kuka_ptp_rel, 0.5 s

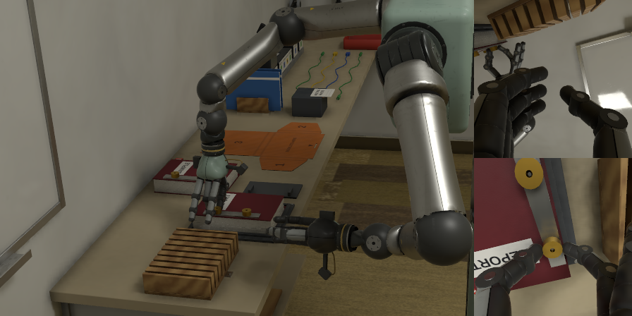R joints 85 9 -112 71 -64 4 74, 574 -25 74, 1 6 -100, 17 98 6, 21, tips 0 -21 144, 23 88 141, 0 18 147, -23 88 140. L joints -23 52 -65 122 66 8 -92, 357 200 138, 98 -18 -7, 19 91 37, 15, tips 0 18 144, 23 -15 146, 0 -15 146, -23 -15 146. Torso joints 796. Base. Camera -30 1720 956, 27 -89 -38, -96 -27 -6

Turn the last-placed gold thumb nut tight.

R: PTP_REL {A1 3.81, A2 -2.73, A3 -8.03, A4 -0.83, A5 5.09, A6 7.73, A7 -33.20}
R: GRIP(0.3)
R: SET_thumb({thumb_x 0.0, thumb_y 30.8, thumb_z -16.2})
R: SET_index({index_x 0.0, index_y 4.5, index_z -2.8})
R: SET_middle({middle_x 0.0, middle_y -43.7, middle_z -28.4})
R: SET_ring({ring_x 0.0, ring_y 3.4, ring_z -1.5})
L: PTP_REL {A1 0.00, A2 -0.15, A3 -0.05, A4 -0.13, A5 0.01, A6 0.08, A7 -0.09}
L: GRIP(14.9)
SET_torso({t1 0.9})
